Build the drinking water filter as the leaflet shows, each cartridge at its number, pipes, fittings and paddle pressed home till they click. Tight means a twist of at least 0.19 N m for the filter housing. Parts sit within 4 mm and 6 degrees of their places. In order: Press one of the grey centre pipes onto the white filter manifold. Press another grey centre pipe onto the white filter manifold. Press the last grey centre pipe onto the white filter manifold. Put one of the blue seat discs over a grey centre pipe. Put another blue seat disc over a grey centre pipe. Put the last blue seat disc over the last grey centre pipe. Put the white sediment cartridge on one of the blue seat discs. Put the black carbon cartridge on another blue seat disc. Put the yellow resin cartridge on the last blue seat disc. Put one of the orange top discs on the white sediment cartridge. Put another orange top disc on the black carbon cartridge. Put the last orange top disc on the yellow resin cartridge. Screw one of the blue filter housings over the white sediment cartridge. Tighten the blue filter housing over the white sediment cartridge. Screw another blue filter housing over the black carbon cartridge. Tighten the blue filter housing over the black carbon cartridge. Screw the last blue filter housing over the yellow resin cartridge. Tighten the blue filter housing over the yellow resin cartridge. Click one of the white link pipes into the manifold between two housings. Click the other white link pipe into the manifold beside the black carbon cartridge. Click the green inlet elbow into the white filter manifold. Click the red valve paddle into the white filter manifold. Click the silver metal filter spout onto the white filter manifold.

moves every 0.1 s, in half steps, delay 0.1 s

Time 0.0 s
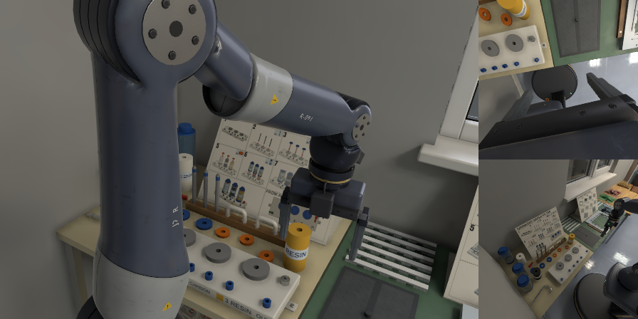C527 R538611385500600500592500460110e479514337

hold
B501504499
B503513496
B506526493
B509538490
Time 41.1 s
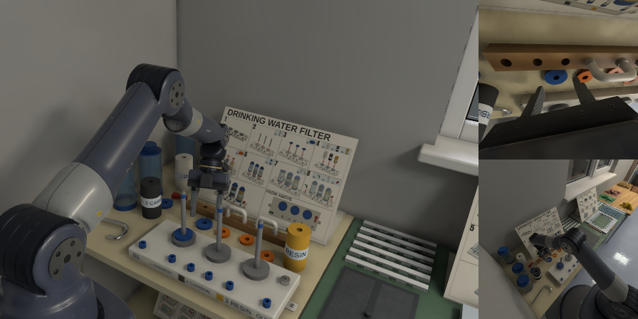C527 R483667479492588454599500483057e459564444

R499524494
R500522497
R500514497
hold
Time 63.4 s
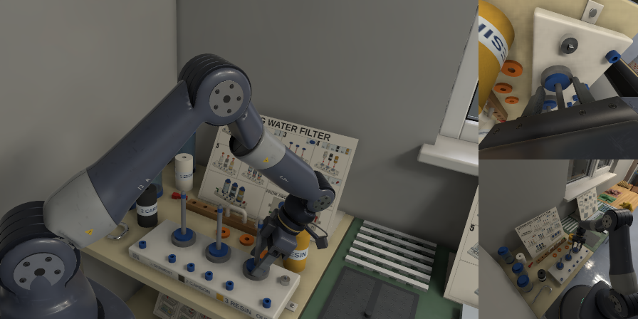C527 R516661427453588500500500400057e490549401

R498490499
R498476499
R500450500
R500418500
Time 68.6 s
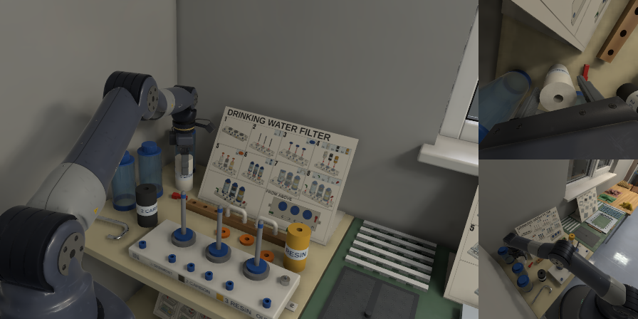C527 R463656531500600500518500402073e444571452

R500498497502500501460
R501498498500500500460
R501498498500500500490
R500498497500500500490
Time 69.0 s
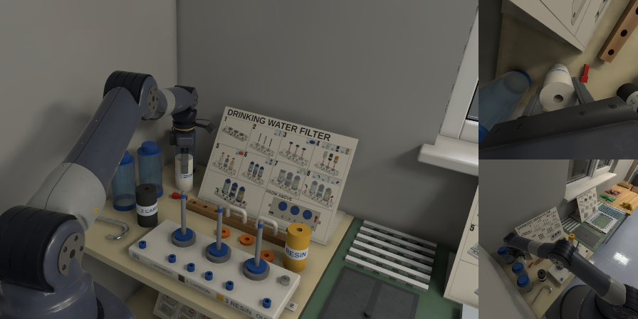C527 R463656531500600500518500402054e445571452

R500498497500500500490
hold
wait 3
R501482498
R501462496
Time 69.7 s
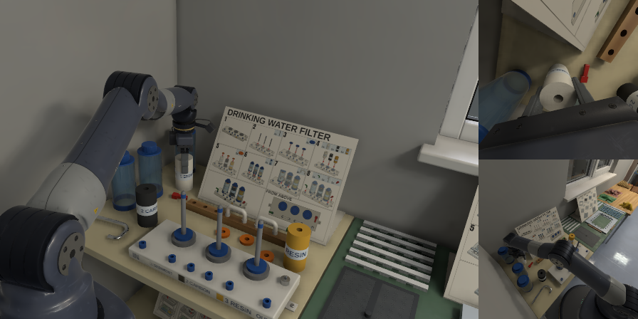C527 R463655531500600500518500402054e444570452

R503430487
R504406472
R508396445
R510396419
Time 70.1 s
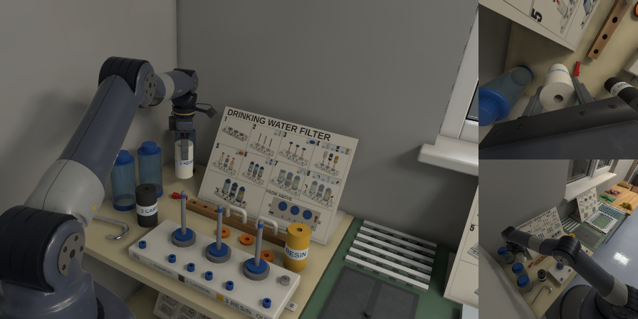C527 R464637525500600500518500402054e444556444

R511402405
R509408401
R512414397
R514418391
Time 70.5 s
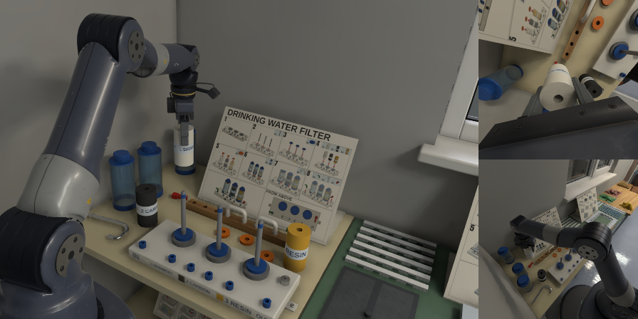C527 R466617504500600501518501402054e442535425

R514436384
R513456376
R514478371
R515492370
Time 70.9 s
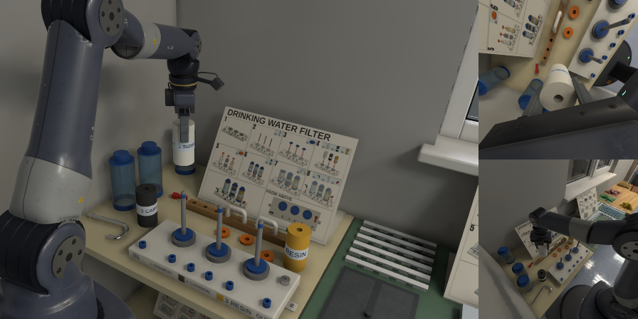C527 R469607478500600501518501402054e439521403

R514500379
R513502393
R509510423
R505516455
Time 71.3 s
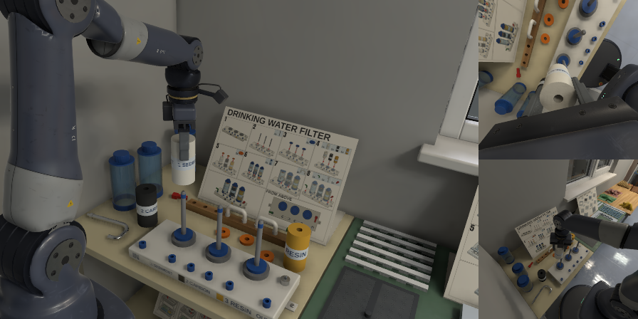C527 R472608456500600501518501402054e435516387

R504512482
R502504494
hold
hold
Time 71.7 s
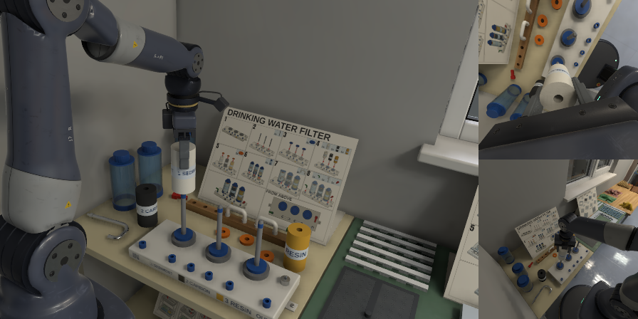C527 R472609454500600500518500402054e435516386

hold
hold
R500500500
R499500502
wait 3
R501510498
R501522498
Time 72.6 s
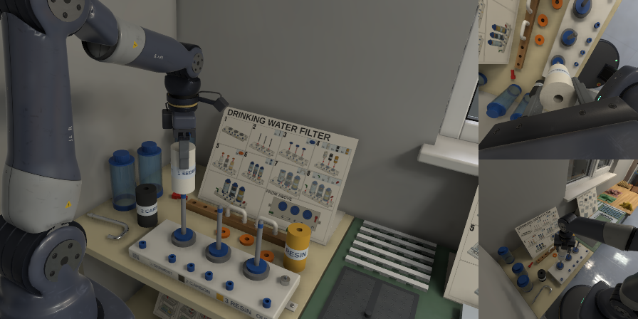C527 R472610454500600500518500402054e435516386

R500538500
R500554500
R501568498
R501574498
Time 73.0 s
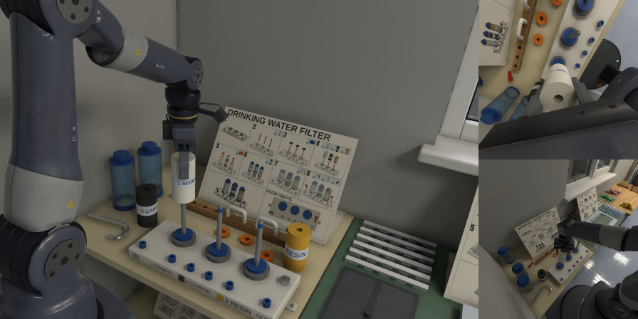C527 R472618454500600500518500402054e437517390

R500576500
R498574499
R500564497
R501550498
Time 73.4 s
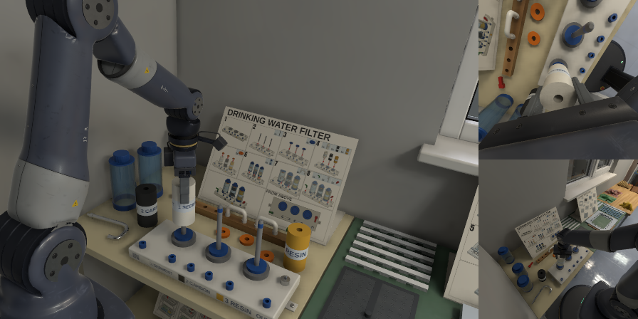C527 R472636454500600500518500402054e442521400

R500534497
R498518499
hold
R501500498
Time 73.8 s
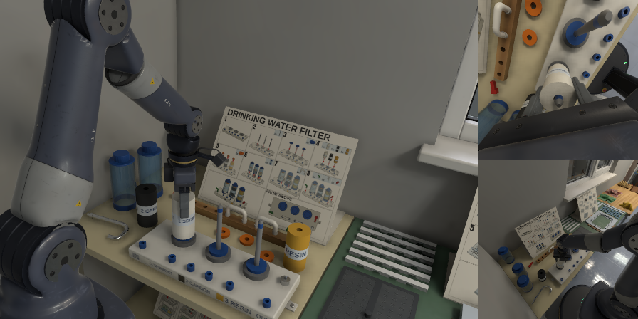C527 R472643454500600500518500402054e444522403

hold
hold
R498500499500500500520
hold
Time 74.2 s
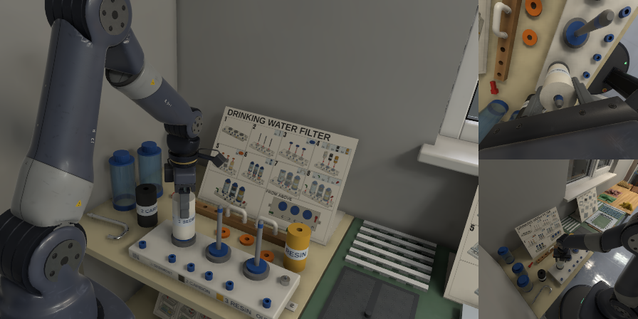C527 R472643454500600500518500402054e444522403

hold
R501498498
R501496498
R501480498
